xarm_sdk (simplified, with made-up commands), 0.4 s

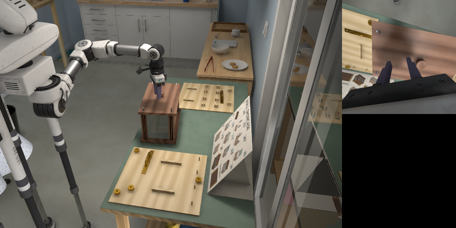R 623 325 252, 0 1 -100, -46 89 1, 40. Base. Camera 927 -917 965, -16 82 -55, 98 18 -1
arm.set_servo_cartesian([623.4, 325.4, 251.8, 179.6, -0.1, -152.6])
arm.set_gripper_position(310)
base.move(0.0, 0.0, 0.0)

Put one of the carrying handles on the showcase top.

arm.set_servo_cartesian([620.9, 230.2, 230.9, 179.7, 0.0, -127.8])
base.move(0.1, 0.1, 0.0)
